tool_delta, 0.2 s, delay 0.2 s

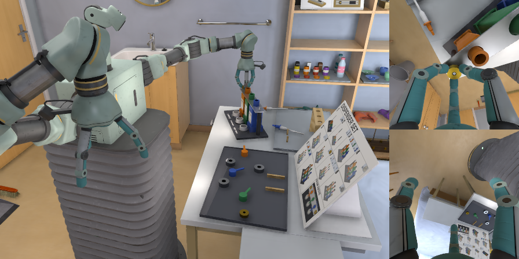R -198 362 561, 0 100 0, 30 0 95, 142, tips 0 -82 147, 71 41 147, -71 41 147. L 249 581 1567, 0 100 -1, -5 -1 -100, 23, tips 0 19 146, 16 -10 146, -17 -10 146. Base. Camera 1537, -1 47 88, 100 2 0

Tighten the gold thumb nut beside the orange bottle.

R500500500t500500500 L500500501500500573502t500502500i502500500m498499500 B500500500
